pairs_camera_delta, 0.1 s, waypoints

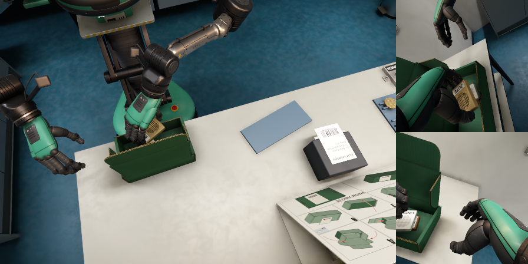R -324 57 627, 44 38 81, 24 82 -52, 63, tips 15 8 124, 21 86 125, 4 85 126, -13 86 121, -28 89 109. L -147 -14 670, 11 47 87, 74 -63 24, 70, tips 15 -5 124, 21 -89 125, 4 -90 125, -13 -87 121, -28 -86 109. Base. Camera 1565, -2 -40 -92

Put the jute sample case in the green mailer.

R: position x=+0 y=+0 z=+2 rotation rx=+0.1 ry=+0.0 rz=+0.0 grip=-1 thumb thumb_x=+0 thumb_y=+0 thumb_z=+1 index index_x=+0 index_y=+0 index_z=+0 middle middle_x=+0 middle_y=+0 middle_z=+0 ring ring_x=+0 ring_y=+0 ring_z=+0 little little_x=+0 little_y=-1 little_z=+0 | L: position x=-4 y=+52 z=+23 rotation rx=-0.1 ry=+1.6 rz=+4.4 grip=-15 thumb thumb_x=+0 thumb_y=-14 thumb_z=+0 index index_x=+0 index_y=+8 index_z=+0 middle middle_x=+0 middle_y=+4 middle_z=+0 ring ring_x=+0 ring_y=+2 ring_z=+0 little little_x=+0 little_y=+0 little_z=+0 | base forward=+0 left=-1 turn_left=+0.0
